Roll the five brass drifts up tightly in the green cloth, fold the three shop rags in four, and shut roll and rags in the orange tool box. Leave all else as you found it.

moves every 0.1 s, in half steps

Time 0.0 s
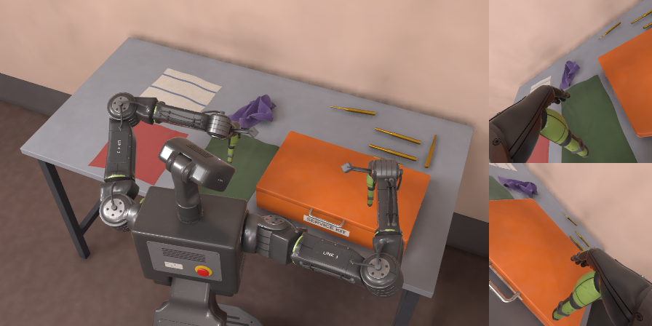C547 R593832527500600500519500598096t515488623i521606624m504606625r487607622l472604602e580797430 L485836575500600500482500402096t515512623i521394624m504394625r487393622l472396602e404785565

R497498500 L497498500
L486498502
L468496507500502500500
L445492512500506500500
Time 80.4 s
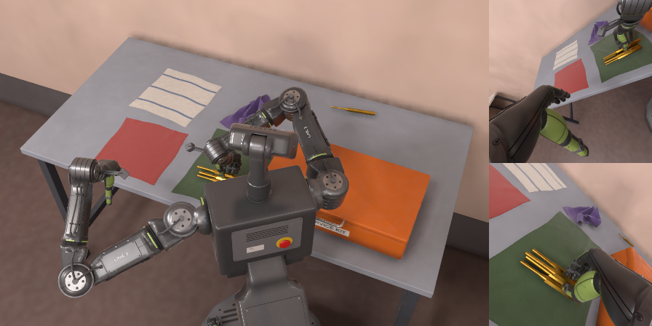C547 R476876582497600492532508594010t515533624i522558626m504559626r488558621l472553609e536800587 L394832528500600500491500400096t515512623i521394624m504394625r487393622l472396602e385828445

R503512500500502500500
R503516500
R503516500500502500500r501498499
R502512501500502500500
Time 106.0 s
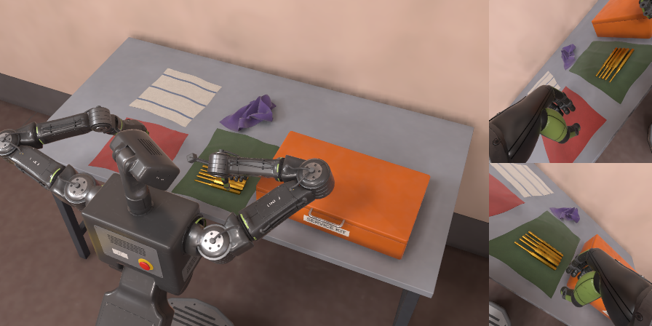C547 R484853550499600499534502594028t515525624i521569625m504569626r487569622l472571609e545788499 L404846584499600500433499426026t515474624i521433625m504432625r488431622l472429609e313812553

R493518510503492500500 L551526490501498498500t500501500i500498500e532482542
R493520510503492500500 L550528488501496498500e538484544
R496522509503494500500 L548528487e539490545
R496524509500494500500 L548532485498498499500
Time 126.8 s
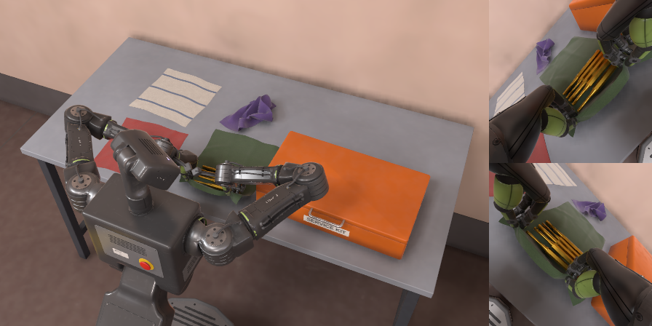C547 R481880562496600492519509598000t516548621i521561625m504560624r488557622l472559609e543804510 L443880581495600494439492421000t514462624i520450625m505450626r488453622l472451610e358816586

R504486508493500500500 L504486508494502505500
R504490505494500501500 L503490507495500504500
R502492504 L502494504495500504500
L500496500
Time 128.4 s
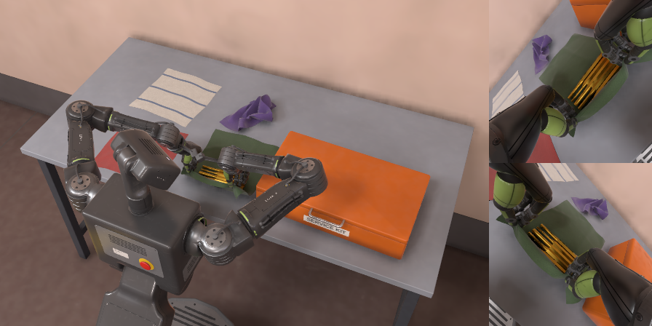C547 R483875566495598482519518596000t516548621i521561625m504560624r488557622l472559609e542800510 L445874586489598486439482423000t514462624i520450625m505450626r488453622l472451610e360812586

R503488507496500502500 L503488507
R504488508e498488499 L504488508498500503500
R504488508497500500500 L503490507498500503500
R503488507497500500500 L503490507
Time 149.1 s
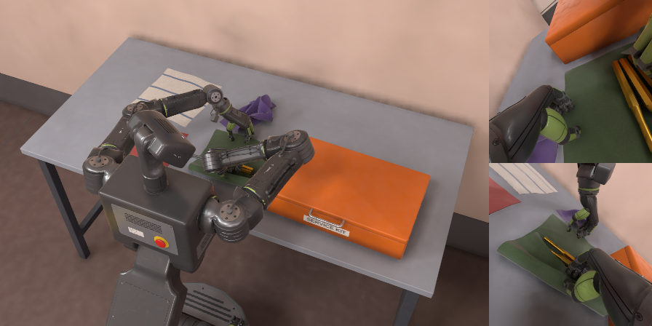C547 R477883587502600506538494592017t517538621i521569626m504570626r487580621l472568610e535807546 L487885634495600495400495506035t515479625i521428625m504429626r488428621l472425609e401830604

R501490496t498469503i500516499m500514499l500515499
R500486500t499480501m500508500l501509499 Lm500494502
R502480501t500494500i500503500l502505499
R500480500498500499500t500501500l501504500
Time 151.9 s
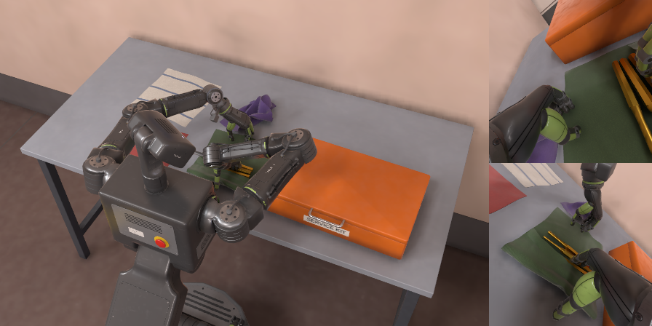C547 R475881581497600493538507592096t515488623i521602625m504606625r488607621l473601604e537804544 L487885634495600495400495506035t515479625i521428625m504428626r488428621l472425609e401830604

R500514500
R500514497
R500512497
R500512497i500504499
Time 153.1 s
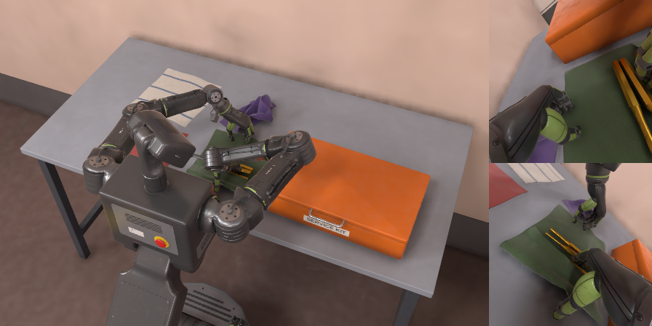C547 R475885581497600494538507592096t515488623i521606624m504606626r488607621l473601604e536807545 L487886634495600495400495506036t515479625i521428625m504428625r488428621l472425609e401830604

R499498492m500501500
R495498487
R493500485
R492500484 Lm499494503
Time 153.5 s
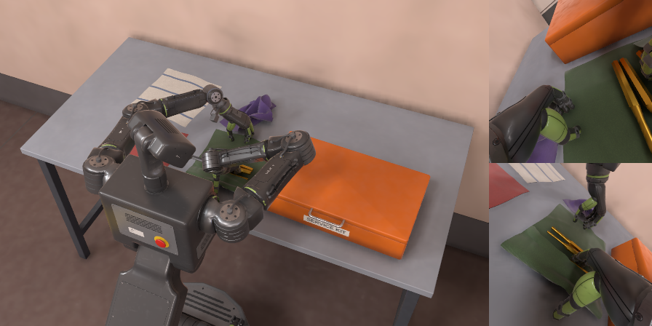C547 R474885579497600494538507592096t515488623i522606624m504608625r488607621l473601604e536808546 L487886634495600495400495506036t515479625i521428625m504428625r488428621l472425609e401830604

R494500484i499499500m500499500e492496504
R494498484m500498500
R494498484
R494500484m500499500
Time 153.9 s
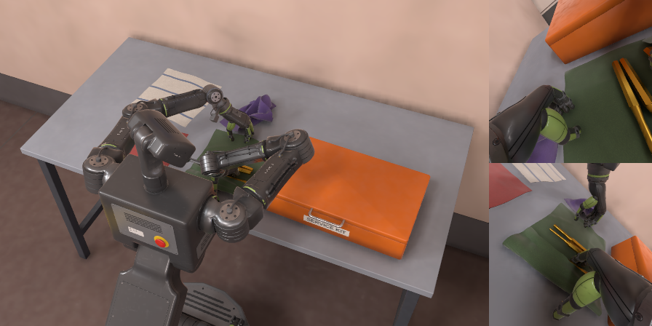C547 R473885576497600494538507592096t515488623i521603625m504606625r488607621l473601604e535807546 L487885634495600495400495506036t515479625i521428625m504428626r488428621l472425609e401830604

R494500484i500503499
R493500483 Lm499494502
R493500485
R495500487i501502499
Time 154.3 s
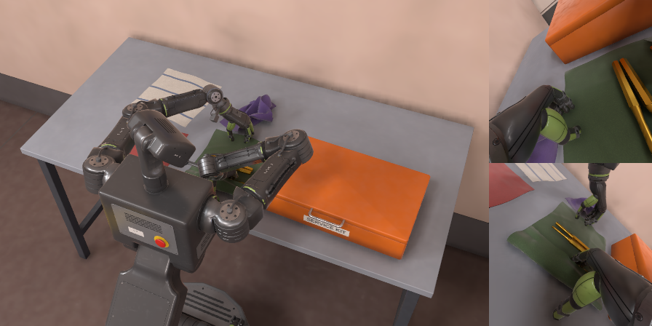C547 R472885573497600494538507592096t515488623i521605624m504607625r488607621l473601604e534808547 L487885634495600495400495506036t515479625i521428625m504428626r488428621l472425609e401830604

R494500488i501502499
R495498489
R497498493
hold
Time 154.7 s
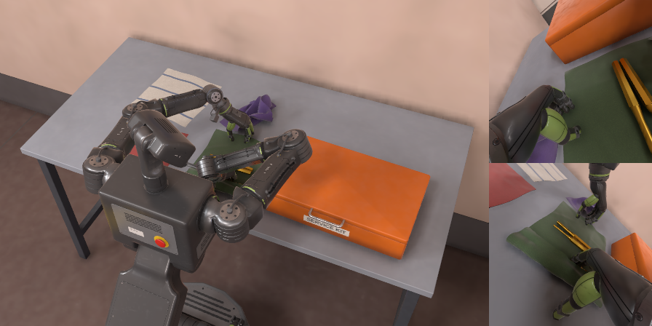C547 R471885571497600494538507592096t515488623i521604625m504606625r488607621l473601604e534808547 L487885634495600495400495506036t515479625i521428625m504428626r488428621l472425609e401830604

Ri500504499
hold
Ri500503499 Lm499494501
Ri500499500
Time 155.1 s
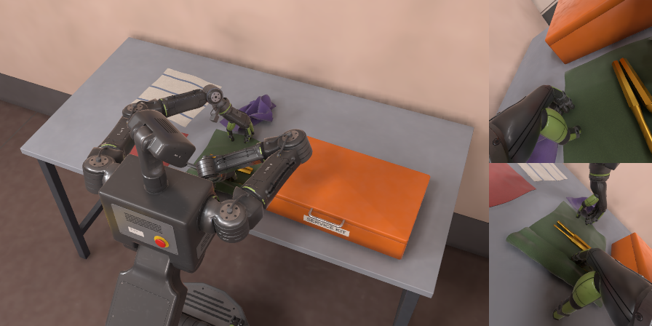C547 R471885571497600493538507592096t515488623i521608623m504606625r488607621l473601604e534808547 L487885634495600495400495506036t515479625i521428625m504428625r488428621l472425609e401830604

hold
hold
hold
hold
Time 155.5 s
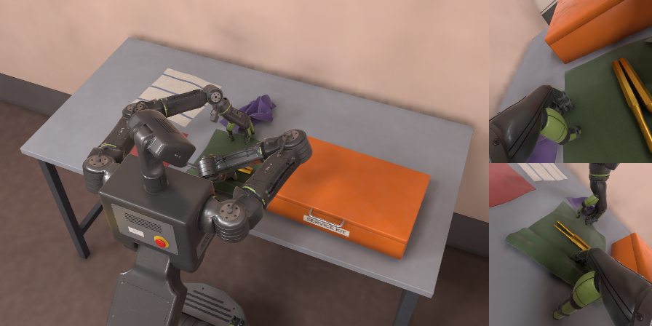C547 R471885571497600493538507592096t515488623i521606624m504606625r488607621l473601604e534808547 L487886634495600495400495506036t515479625i521428625m504428625r488428621l472425609e401830604

Lm500495502
hold
hold
Lm499495503
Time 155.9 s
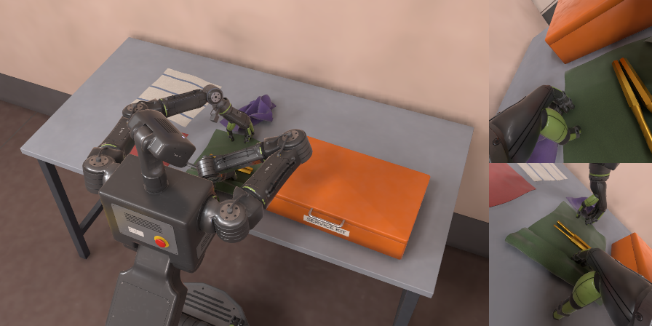C547 R471885571497600493538507592096t515488623i521606624m504606625r488607621l473601604e534808547 L487886634495600495400495506036t515479625i521428625m504428625r488428621l472425609e401830604

Rt500503501i500495502m500496500r500496500l500496502
R500494497t500511501i500483502m500488500r500488500l500489505
R501486498t500511501m500494500r500488500l500489505
R500478500t500512500i500499500m500503500r500488500l500488503
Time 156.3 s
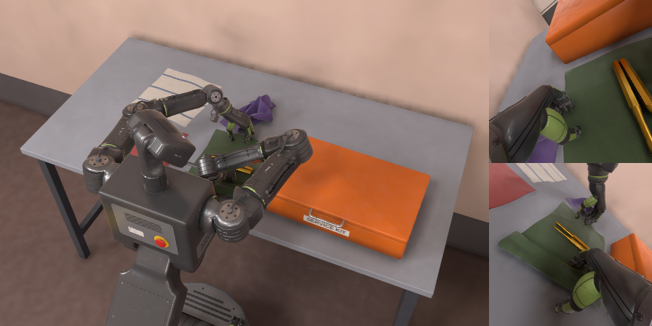C547 R471884571497600493538507592083t515497625i521592626m504598625r488597622l473591608e534807547 L487885634495600495400495506035t515479625i521428625m504428626r488428621l472425609e401830604

R500474503t500511500i500509500r500488500l500488501
R504474508501500498500t500512500r500488500
R505476513t500513500r500488500l500498499
R508478520503500500500t500501500i500499500m500499500r500511500l499509499e506480492
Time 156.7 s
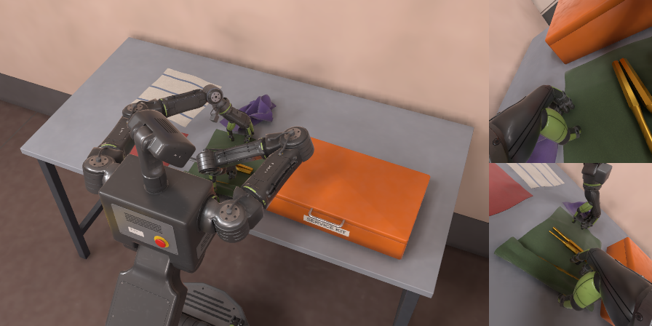C547 R472878573498600494538506592075t515513624i521601626m504605625r488581622l473580609e535804546 L487885634495600495400495506035t515479625i521428625m504428626r488428621l472425609e401830604

R510480524t500504500i499494501m500496501r500514500l499517497e507480490 Lm500494502
R513482526503500500500i500493500m500492500r500495500l500499500
R512486528t500503500i500490499m500488500r500489499l501493501
R511490530503500500500t500502500i500492499m500489500l501492501 Lm499494501
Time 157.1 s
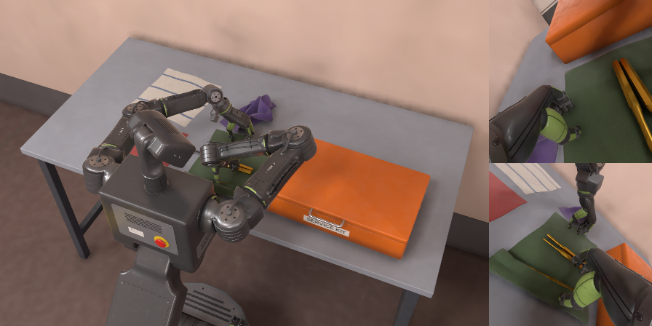C547 R475875580498600496538505592063t515515625i521591626m504595625r488582622l473583609e537801544 L487885634495600495400495506035t515479625i521428625m504428626r488428621l472425609e401830604

R510494527504500498500t500502500i500491500m500488500r500495500l500496500
R510498527i500488500m500488500r500495500l500496500
R510500527t500502500i500489500m500488500
R512500528503502500500t500502500i500500499m500499500r500502500l500502500
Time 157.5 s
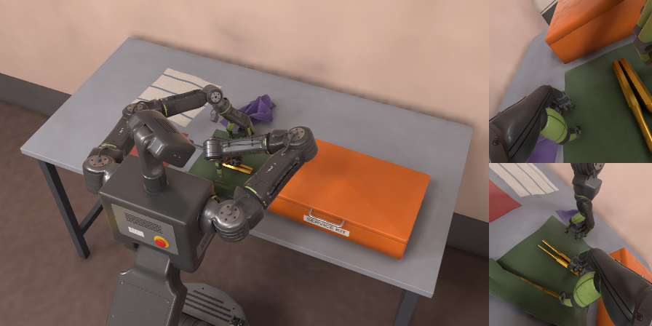C547 R477875585499600497538503593049t515516625i521579626m504582626r488577621l473580609e537801543 L487886634495600495400495506036t515479625i521428625m504428625r488428621l472425609e401830604

R511500530t501513498i500497499m500498499r499500500l500500499
R511502530t500501500i500498500m500499500r500499500l500499500e500502500
R512504528t501506499i500492500m500494499r500498500e497498500 Lm499495502
R510504527503500500500t500495500i500500501m500499500
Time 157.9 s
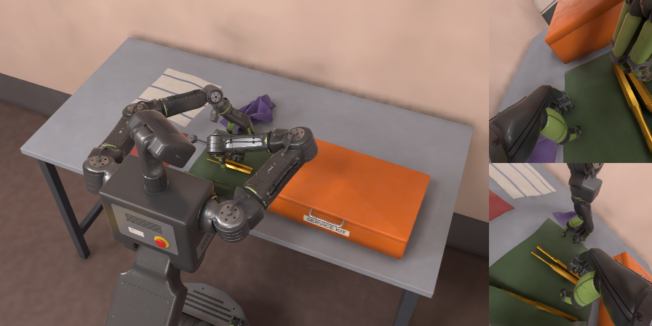C547 R480875593499600498539502592039t515523624i521575625m504578625r488577621l473579609e537801543 L487886634495600495400495506036t515479625i521428625m504428625r488428621l472425609e401830604

R510504524504502498500t500495500i500501500m500497500
R509506521i500502500
R508508520 Lm499495503
R507512517
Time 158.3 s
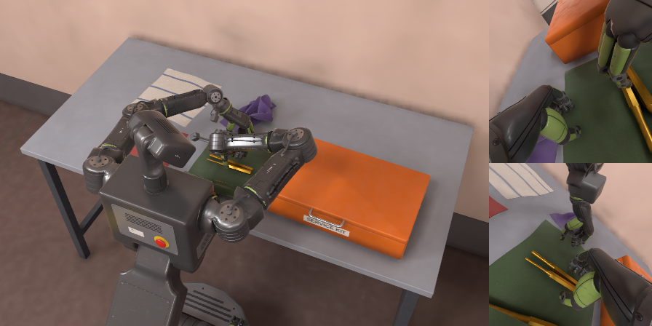C547 R482877598500600500539500592044t515517624i521577625m504576625r488577622l473579609e537803544 L487885634495600495400495506035t515479625i521428625m504428625r488428621l472425609e401830604

R505516513
R504516508
R504510505 Lm500494502
R500504503
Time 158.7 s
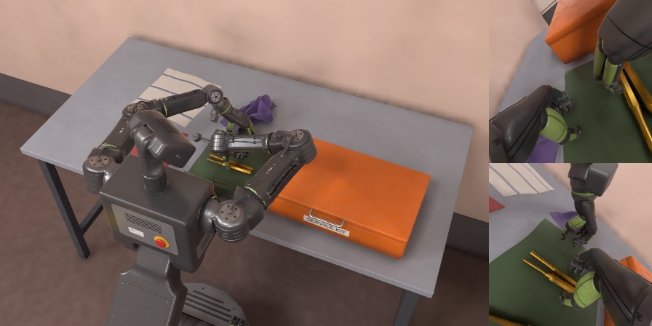C547 R483880600500600500539500592044t515517624i521577625m504576625r488577622l473579609e537805545 L487885634495600495400495506035t515479625i521428625m504428626r488428621l472425609e401830604

R500502500
hold
hold
hold
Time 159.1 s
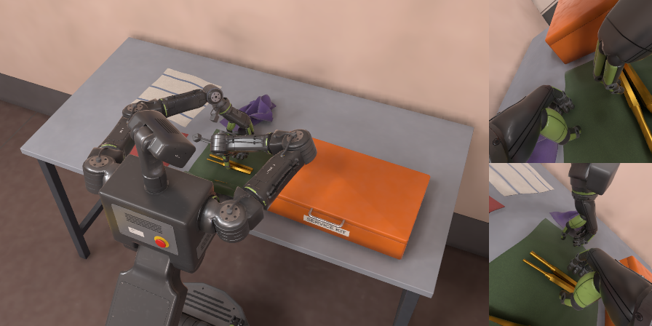C547 R482881600500600500539500592044t515517624i521577625m504576625r488577622l473579609e537806545 L487885634495600495400495506035t515479625i521428625m504428626r488428621l472425609e401830604

hold
hold
Lm499494501
hold
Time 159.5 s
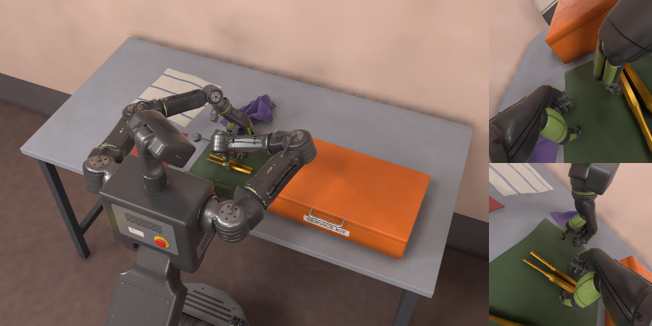C547 R482881600500600500539500592044t515517624i521577625m504576625r488577622l473579609e537806545 L487885634495600495400495506036t515479625i521428625m504428625r488428621l472425609e401830604

hold
hold
hold
hold
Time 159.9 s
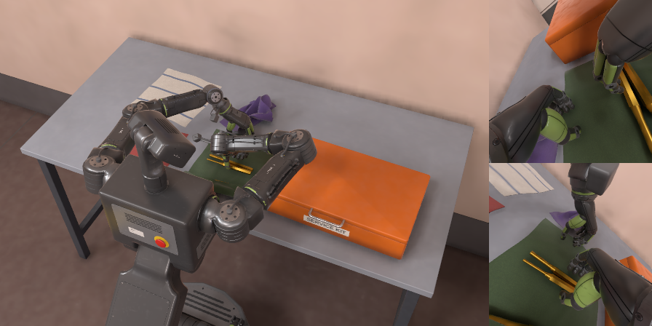C547 R482881600500600500539500592044t515517624i521577625m504576625r488577622l473579609e537806545 L487886634495600495400495506036t515479625i521428625m504428625r488428621l472425609e401830604

hold
R500502500
R500504500 Lm499495502
R500510500
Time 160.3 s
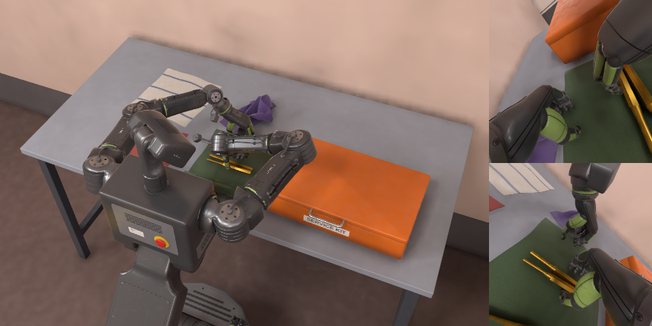C547 R483882600500600500539500592044t515517624i521577625m504576625r488577622l473579609e537806545 L487886634495600495400495506036t515479625i521428625m504428625r488428621l472425609e401830604

R500512500
R500514500 Lm499495503
R500514500
R500512500
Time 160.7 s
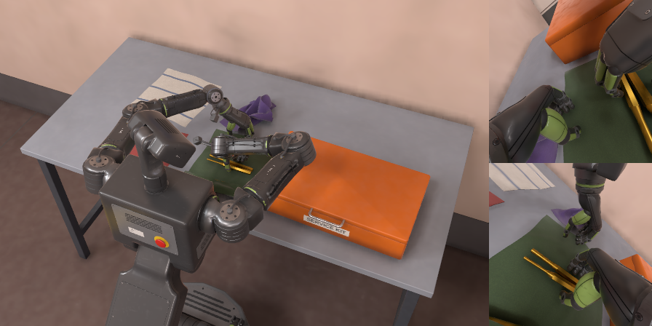C547 R483885600500600500539500592044t515517624i521577625m504576625r488577622l473579609e537808545 L487885634495600495400495506035t515479625i521428625m504428625r488428621l472425609e401830604

R500510500
R500506500
R500504500
R500502500
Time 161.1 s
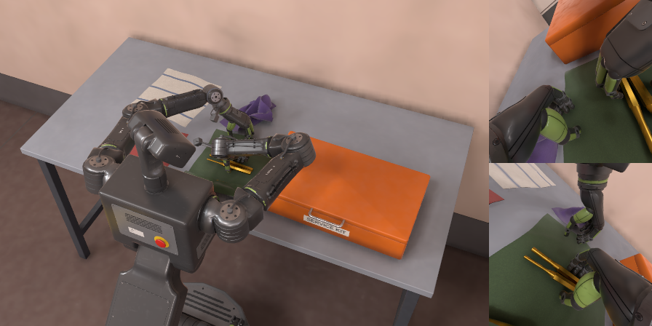C547 R483887600500600500539500592044t515517624i521577625m504576625r488577622l473579609e536810546 L487885634495600495400495506035t515479625i521428625m504428626r488428621l472425609e401830604

Lm499494502
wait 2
Rt500505500i500495500m500495500r500495500l500496500 Lm500494501
hold
Ri500495500m500495500r500495500l500496500
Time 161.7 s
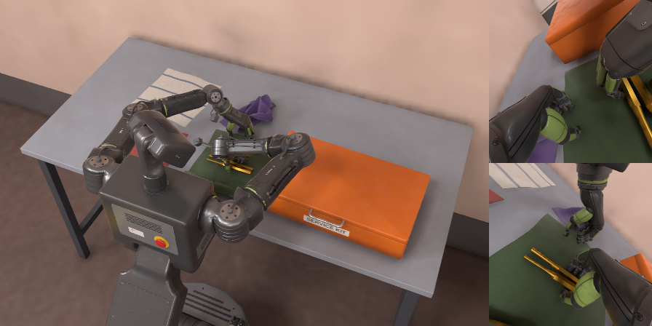C547 R483887600500600500539500592037t515521624i521573625m504572625r488573621l473575609e536810546 L487885634495600495400495506036t515479625i521428625m504428625r488428621l472425609e401830604

Rt500504500i500501500m500495500r500495500l500496500
Rm500495500r500495500l500496500
Rt500503500i500502500m500495500r500495500l500496500 Lm499494502
Rt500503500m500494500r500495500l500495500
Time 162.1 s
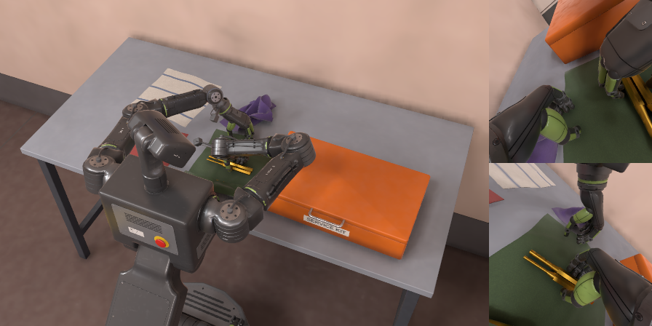C547 R483887600500600500539500592033t515523624i521574625m504568626r488567622l472571609e536810546 L487886634495600495400495506036t515479625i521428625m504428625r488428621l472425609e401830604

Rt500501500i500498500m500499500r500498500
Rt500509498i500494499m500497498
Rt501516497i500491499m500495498r500498499l500498500
Rt501518495i500491498m500494498r500497499
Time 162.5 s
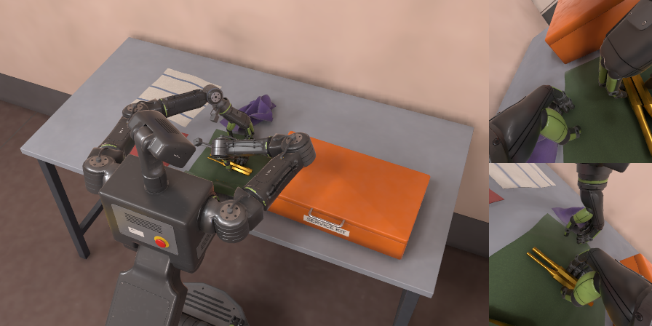C547 R483887600500600500539500592027t516526624i521570625m504568625r488566621l472567609e536810546 L487885634495600495400495506036t515479625i521428625m504428625r488428621l472425609e401830604

Rt501516496
Rr500498500l500499500 Lm499495503
Rt500515496m500493498
Ri500493499
Rr500497499
hold
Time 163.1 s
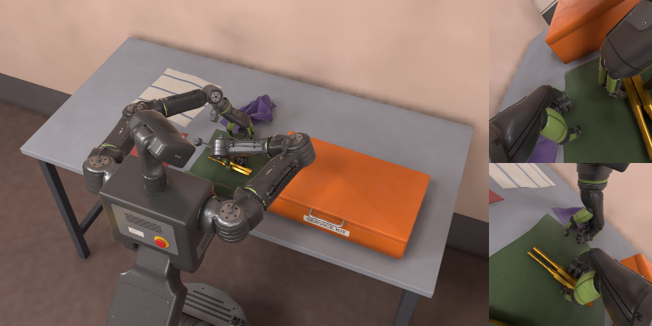C547 R483887600500600500539500592027t517527624i521570625m503568625r487565622l472566609e536810546 L487885634495600495400495506035t515479625i521428625m504428626r488428621l472425609e401830604

Lm499494502
Rr500498500
hold
hold
Rr501497499 Lm499494501
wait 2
R498498499r500498499
R498496499 Lm500495502
